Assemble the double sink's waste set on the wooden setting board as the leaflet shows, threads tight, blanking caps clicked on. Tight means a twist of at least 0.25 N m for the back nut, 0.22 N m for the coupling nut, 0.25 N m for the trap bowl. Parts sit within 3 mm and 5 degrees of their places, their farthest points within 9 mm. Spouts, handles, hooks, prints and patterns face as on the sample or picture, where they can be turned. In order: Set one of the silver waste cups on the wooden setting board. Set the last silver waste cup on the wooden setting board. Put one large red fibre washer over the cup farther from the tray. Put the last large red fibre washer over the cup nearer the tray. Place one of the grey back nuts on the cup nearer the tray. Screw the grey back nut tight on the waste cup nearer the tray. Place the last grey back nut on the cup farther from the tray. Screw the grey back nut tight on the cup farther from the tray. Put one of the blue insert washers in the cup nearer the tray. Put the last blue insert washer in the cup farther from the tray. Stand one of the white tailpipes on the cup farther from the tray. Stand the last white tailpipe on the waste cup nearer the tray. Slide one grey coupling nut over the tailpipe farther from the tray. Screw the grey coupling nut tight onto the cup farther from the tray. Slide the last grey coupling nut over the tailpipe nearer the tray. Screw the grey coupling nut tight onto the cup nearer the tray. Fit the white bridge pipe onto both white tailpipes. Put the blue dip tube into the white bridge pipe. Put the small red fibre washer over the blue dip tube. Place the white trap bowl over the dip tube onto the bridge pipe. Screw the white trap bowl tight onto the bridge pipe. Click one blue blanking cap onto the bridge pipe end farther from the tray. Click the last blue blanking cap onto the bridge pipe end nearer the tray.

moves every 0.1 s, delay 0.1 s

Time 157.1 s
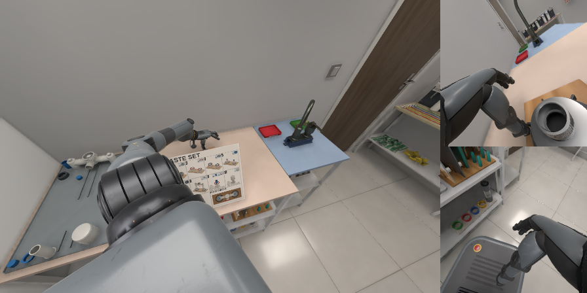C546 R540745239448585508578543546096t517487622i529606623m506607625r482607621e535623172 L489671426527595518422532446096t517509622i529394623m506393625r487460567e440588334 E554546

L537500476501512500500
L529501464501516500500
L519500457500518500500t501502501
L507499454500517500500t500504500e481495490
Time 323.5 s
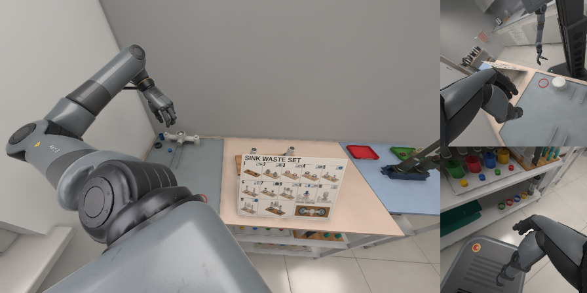C546 R540746239448585508578543546096t517487622i529606623m506607625r482607621e537625173 L443593379501600501413501550029t517476624i526430625m506430624r487460567e406559310 E554546

R501524500e505522504 L500525500e500522499
R501521500e501521501 L501521500e500521500
R500520500e499520500 L501519500e500520500
R499520500e499520500 L500519500e500520500
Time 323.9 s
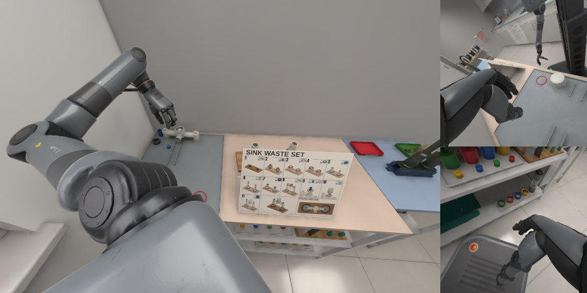C546 R540747239448585508578543546096t517487622i529606623m506607625r482607621e538625174 L443595379501600501413501550029t517476624i526430625m506430624r487460567e406559310 E554546

R500520500e499520499 L499519500e500520500
R500519500e498520498 L500519500e500520500
R500515500e494519494 L500515500e500519500
R500508500e493513493 L500508499e500513500
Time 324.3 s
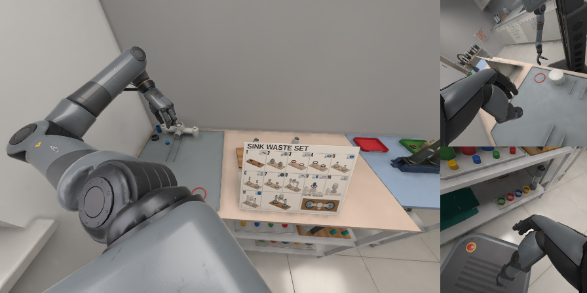C546 R540747239448585508578543546096t517487622i529606623m506607625r482607621e537625173 L443594379501600501413501550029t517476624i526430625m506430624r487460567e406559310 E554546

hold
hold
hold
hold
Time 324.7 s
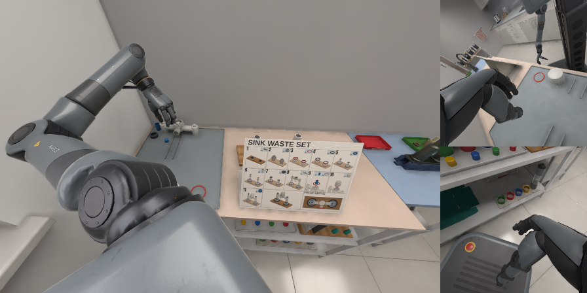C546 R540745239448585508578543546096t517487622i529606623m506607625r482607621e536623173 L443592379501600501413501550029t517476624i526430625m506430624r487460567e406558310 E554546

L496505506501493501500
L491509510502486501500
L488510512502484501500e498509493
L488510512502484501500e500516495
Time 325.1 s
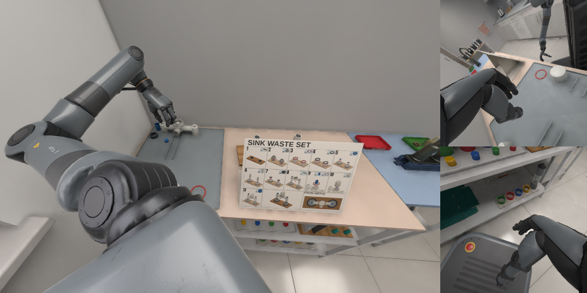C546 R540746239448585508578543546096t517487622i529606623m506607625r482607621e536623173 L440595382500600502407499538029t517476624i526430625m506430624r487460567e405560308 E554546

L489511512503484501500
L490511513503484501500
L489510512503484501500e500512494
L489509512503484501500e502518494
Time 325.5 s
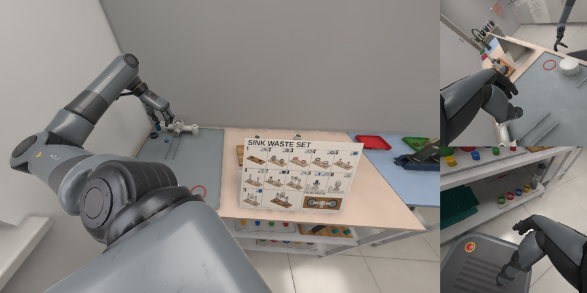C546 R540745239448585508578543546096t517487622i529606623m506607625r482607621e536623173 L435600387497600506401496515029t517476624i526430625m506430624r487460567e405565306 E554546

L489510512503484501500
L490511512503484501500
L490510512504484500500
L489510512504484500500
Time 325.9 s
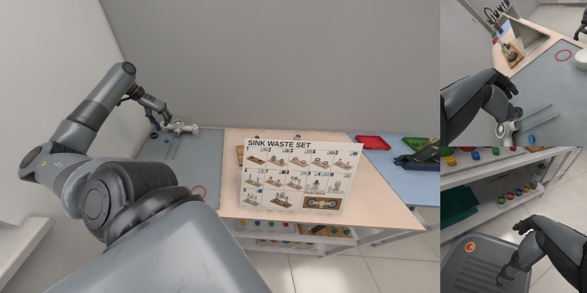C546 R540746239448585508578543546096t517487622i529606623m506607625r482607621e536623173 L430604393494599509401495490029t517476624i526430625m506430624r487460567e405570303 E554546

L489510512504484500500
L489510512503484500500
L490510512503484500500
L490511512504484500500
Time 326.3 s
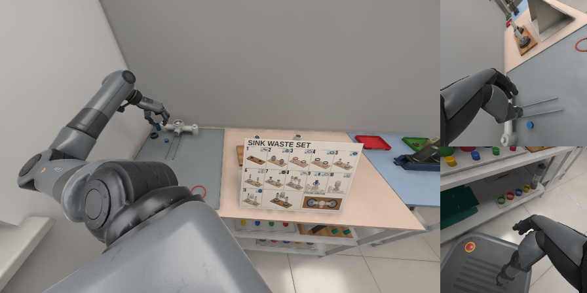C546 R540746239448585508578543546096t517487622i529606623m506607625r482607621e536623173 L425609398492599511406496466029t517476624i526430625m506430624r487460567e405573300 E554546

L489510512505484500500
L489510512504484500500
L489510512504484500500
L489510513504484499500e500505494
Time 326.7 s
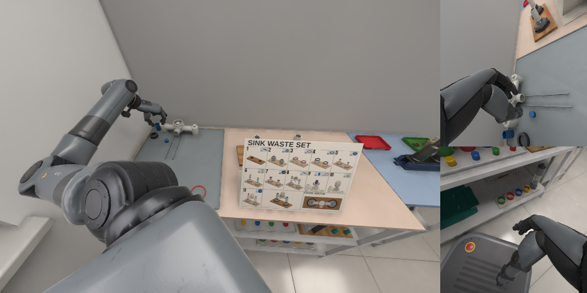C546 R540746239448585508578543546096t517487622i529606623m506607625r482607621e536623173 L420613404488598515417498444029t517476624i526430625m506430624r487460567e406576298 E554546

L489510512504484499500e500504495
R500500499 L489511512505484499500e501506495
L490510512505485499500
L490511512505485499500
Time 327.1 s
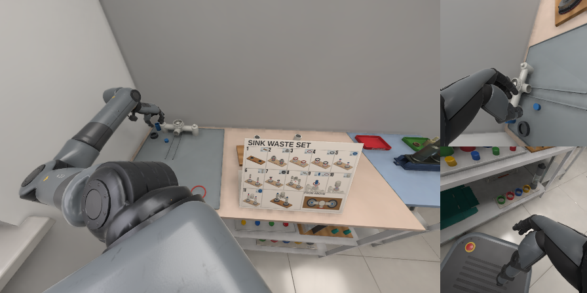C546 R540746239448585508578543546096t517487622i529606623m506607625r482607621e536623173 L416618409486597518433504426029t517476624i526430625m506430624r487460567e406579296 E554546

L489510512505484499500
L489510513505484499500
L489510513505484499500
L489511512505484499500
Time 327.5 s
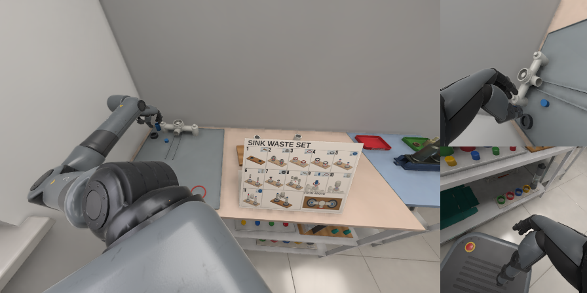C546 R540746239448585508578543546096t517487622i529606623m506607625r482607621e536623173 L411622415483596521452510413029t517476624i526430625m506430624r487460567e408583296 E554546

L489511512505485499500
L489510512505485498500
L489510512505484498500
L489510512505484498500
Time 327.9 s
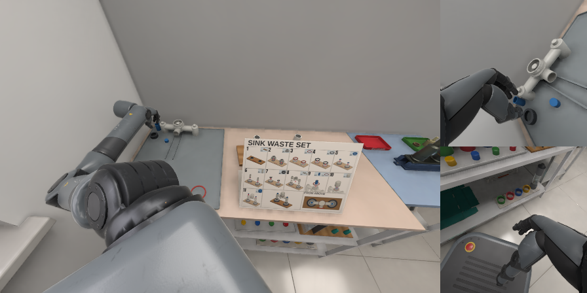C546 R540746239448585508578543546096t517487622i529606623m506607625r482607621e536623173 L405627420481595523474518405029t517476624i526430625m506430624r487460567e413590298 E554546

L489511512505485498500
L489511513506485498500
L489510513506484498500
L488510512506484498500
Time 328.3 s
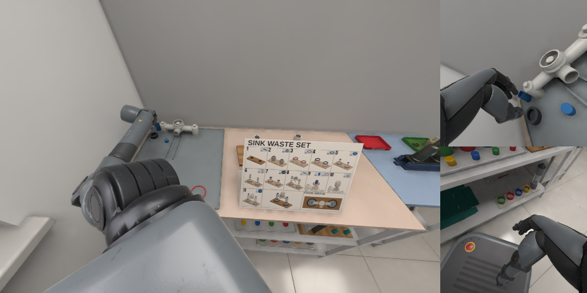C546 R540746239448585508578543546096t517487622i529606623m506607625r482607621e536623173 L401632426478594526497526403029t517476624i526430625m506430624r487460567e421598302 E554546

L488510512506485498500
L489511512506485498500
L490512511506484498500
L490513510506485498500
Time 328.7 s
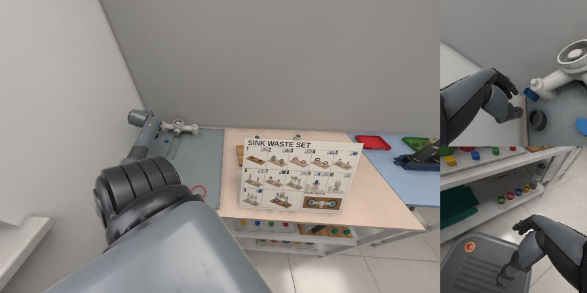C546 R540746239448585508578543546096t517487622i529606623m506607625r482607621e536623173 L396636431475593529520534408029t517476624i526430625m506430624r487460567e431605309 E554546

L492516508505487498500
L495517505504490498500
L498514502
L500510500501498500500
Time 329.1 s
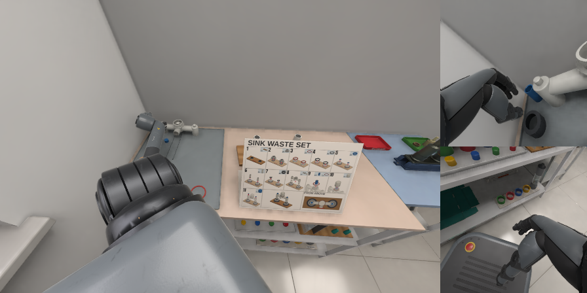C546 R540746239448585508578543546096t517487622i529606623m506607625r482607621e536623172 L393643434474592530536538415029t517476624i526430625m506430624r487460567e440608313 E554546

L500505500
hold
hold
hold
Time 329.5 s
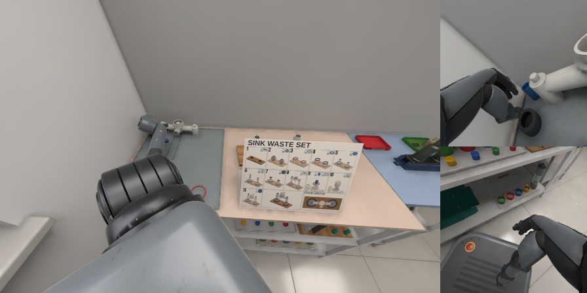C546 R540746239448585508578543546096t517487622i529606623m506607625r482607621e536623173 L393645434473591530537539416029t517476624i526430625m506430624r487460567e441608314 E554546

hold
L498507499
L497515498
L498518499
L501515499
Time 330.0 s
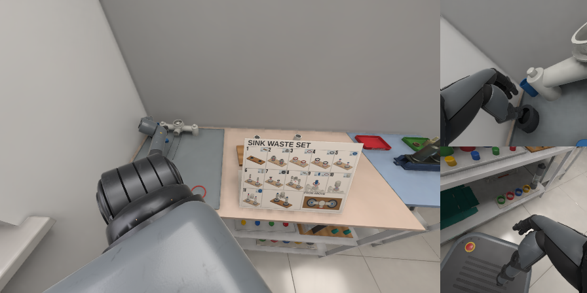C546 R540746239448585508578543546096t517487622i529606623m506607625r482607621e536623173 L392650434473591530537539416029t517476624i526430625m506430624r487460567e442608315 E554546

L505508495
L509503489
L511500487
L510498489
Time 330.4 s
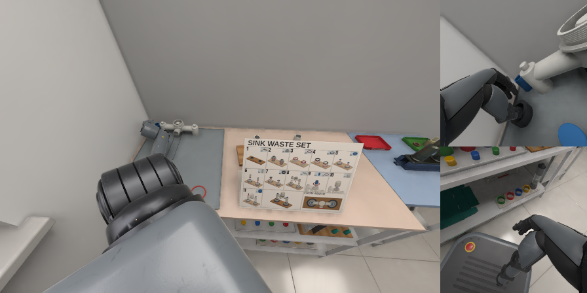C546 R540746239448585508578543546096t517487622i529606623m506607625r482607621e536623173 L395652430473591530537539416029t517476624i526430625m506430624r487460567e443611310 E554546

L505492495
L501487499
L499485502
L499488502
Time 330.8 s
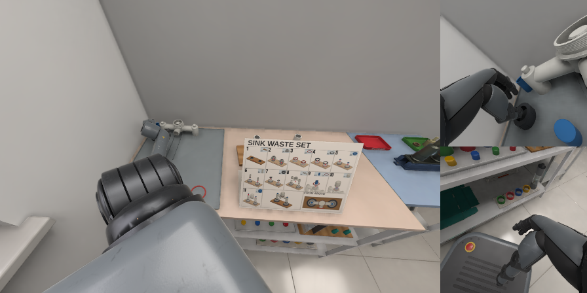C546 R540746239448585508578543546096t517487622i529606623m506607625r482607621e536623173 L397648429473591530537539416029t517476624i526430625m506430624r487460567e442612308 E554546

L499493501
hold
L500500500
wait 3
L499494499498501499500t500504500i500495500m500496500
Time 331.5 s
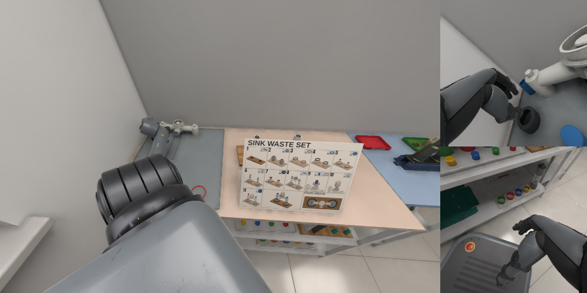C546 R540746239448585508578543546096t517487622i529606623m506607625r482607621e536623173 L396646429473591530537539416029t517476624i526430625m506430624r487460567e442611308 E554546

L500490499495503497500t500510500i501490500m500490500e484491500
L501492498492505495500t500515500i501485500m500485500
L501498497491506494500t500514500i501487500m500486500
L502501497490506494500
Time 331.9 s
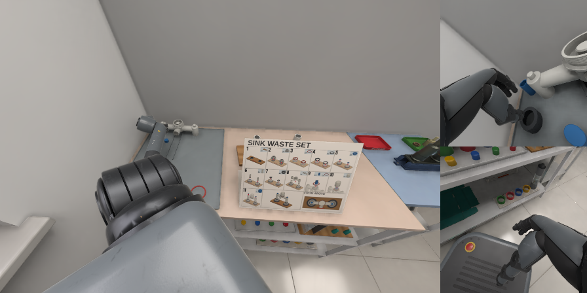C546 R540746239448585508578543546096t517487622i529606623m506607625r482607621e536623173 L397644429479595524535530411052t517487624i527418625m506418625r487460567e435607309 E554546

L502502498490506494500
L502502498490506493500m500499500
L501502498490506492500
L501502498491506492500
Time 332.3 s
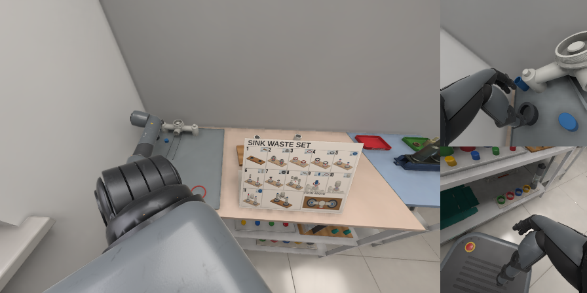C546 R540746239448585508578543546096t517487622i529606623m506607625r482607621e536623173 L398645427490599511529513405064t517494624i527413625m506413624r487460567e430601313 E554546

L500503499492505493500
L500506500494503495500
L501506501497502498500
L500505500
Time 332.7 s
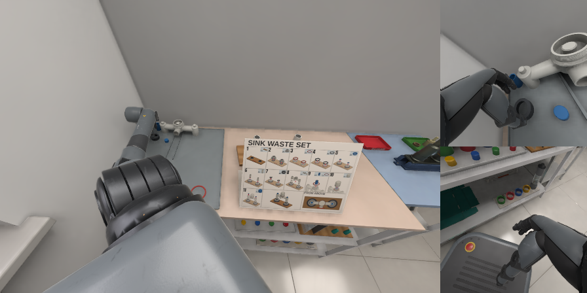C546 R540746239448585508578543546096t517487622i529606623m506607625r482607621e536623173 L398647426500600501523501403065t517494624i527413625m506413624r487460567e430597317 E554546

hold
hold
hold
hold
L499508498
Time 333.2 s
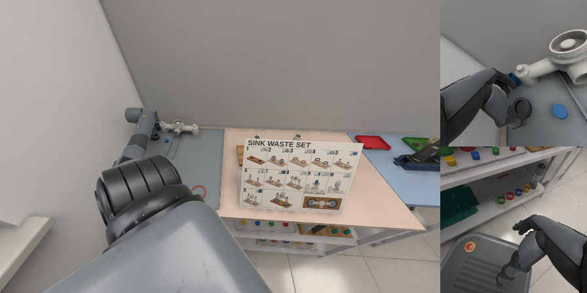C546 R540746239448585508578543546096t517487622i529606623m506607625r482607621e536623173 L398648426500600500523500403065t517494624i527413625m506413624r487460567e430597317 E554546

L498515497
L498516497
L499512499
L500508500
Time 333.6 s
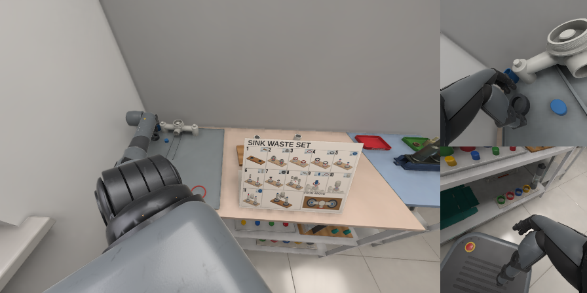C546 R540746239448585508578543546096t517487622i529606623m506607625r482607621e536623173 L397653425500600500523500403065t517494624i527413625m506413624r487460567e431598317 E554546

L501504500
hold
L500501500
hold
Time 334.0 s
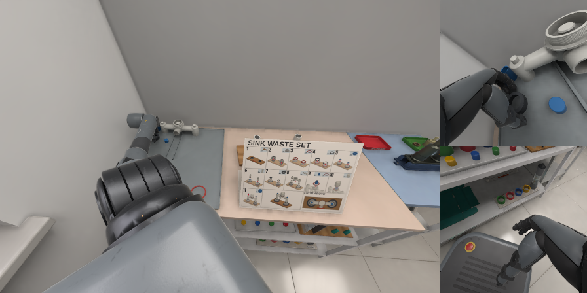C546 R540746239448585508578543546096t517487622i529606623m506607625r482607621e536623173 L397655425499600500523500403065t517494624i527413625m506413624r487460567e431598318 E554546

hold
L500499500
hold
L500499500
L501499500
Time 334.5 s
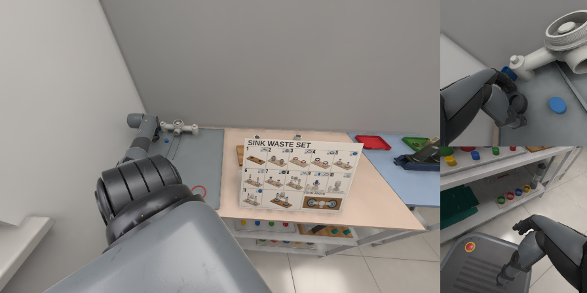C546 R540746239448585508578543546096t517487622i529606623m506607625r482607621e536623173 L397655425499600500523500403065t517494624i527413625m506413624r487460567e431598318 E554546

hold
hold
hold
Lt500495500i500505500m500506500
Lt500490500i499510500m500511500
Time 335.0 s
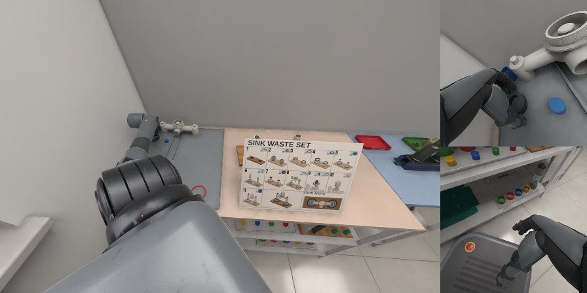C546 R540746239448585508578543546096t517487622i529606623m506607625r482607621e536623173 L398655425499600500523500403063t517493624i527414625m506414624r487460567e431598318 E554546

Lt500489500i499511500m500512500
Lt500490500i499511500m500512500
Lt500490500i499511500m500511500
Lt501493499i500503499m500503499
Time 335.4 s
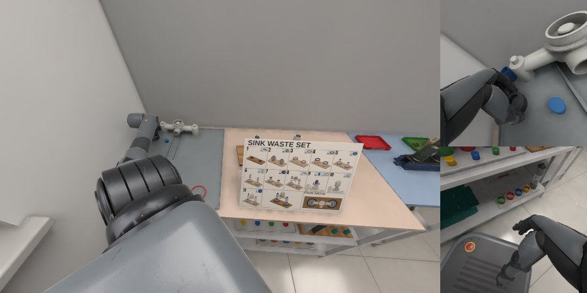C546 R540746239448585508578543546096t517487622i529606623m506607625r482607621e536623173 L398655425499600500523500403043t516486624i526426625m506426625r487460567e431598317 E554546

Lt502474494i499510497m500510496r500500497
Lt504457485i499518494m500517492
L500492500t505455483i498522494m500521492r500500497
L500479499t505454482i498526493m500525491r500500497
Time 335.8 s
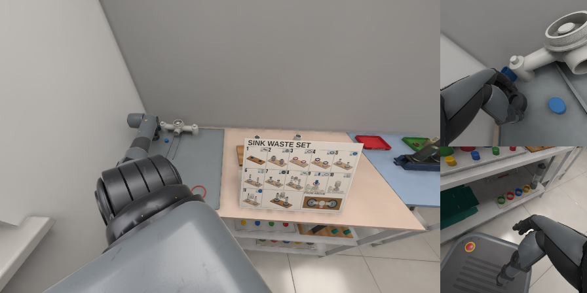C546 R540746239448585508578543546096t517487622i529606623m506607625r482607621e536623172 L398654425500600500523500403040t516482623i526425624m506425624r487460564e431598317 E554546

R500500500 L510470495500504500500r500500497
L525469488500510499500r500500497
L538475483499514500500r500500497
L545481481500516500500
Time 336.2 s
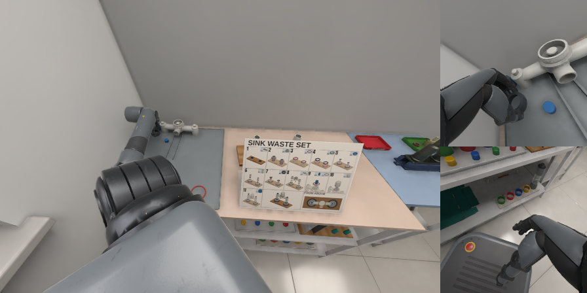C546 R540746239448585508578543546096t517487622i529606623m506607625r482607621e536623173 L407642421500600500511500401040t515482624i526426625m506425625r487460560e427600310 E554546

L549487479500518500500i498525493r500499497
L549489479499518499500t507456482i498524493
L549489479499517499500
L550489479500518499500t506457483m500524491r500499499
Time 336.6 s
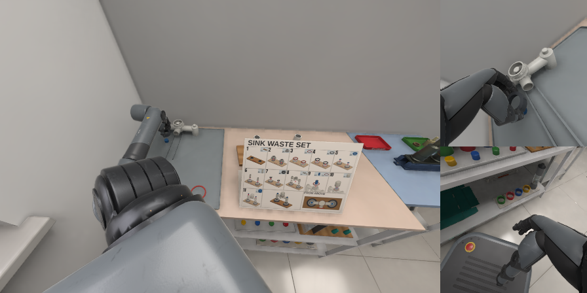C546 R540746239448585508578543546096t517487622i529606623m506607625r482607621e536623173 L428636413500600500485500401040t516482623i526426625m506425625r487459557e426603301 E554546

L550490479500518500500t506455483
L550489479499518500500t506454482i498525493m500525491r500499499
L550489480499517499500
L551489481499517499500
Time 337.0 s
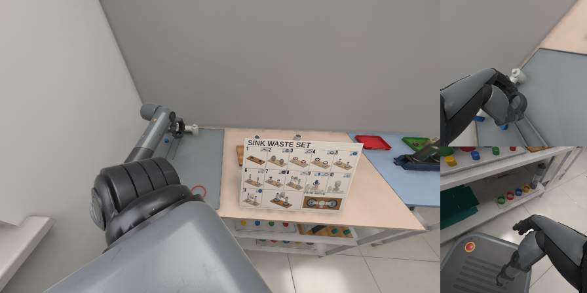C546 R540746239448585508578543546096t517487622i529606623m506607625r482607621e536623173 L449631404500600501460500408040t516482623i526426625m506425625r486458556e425605297 E554546

L551490483500517500500t506455483i498524493m500524491
L552489485500518500500t506456483
L551488486500518500500
L551488488500517499500t506457484m500523491
